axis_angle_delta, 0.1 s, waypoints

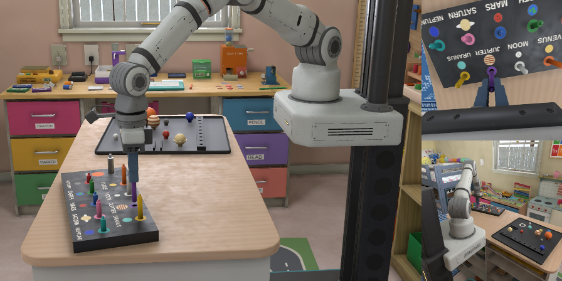R 596 415 101, 0 0 -100, 12 -99 0, 9. Base. Camera 527 1598 553, -9 -95 -30, -100 9 1

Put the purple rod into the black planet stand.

position: 0.0 0.0 -0.6; rotation: -0.08 0.73 -0.68 0.3; gripper: 0.0
base: 0.0 0.0 0.0
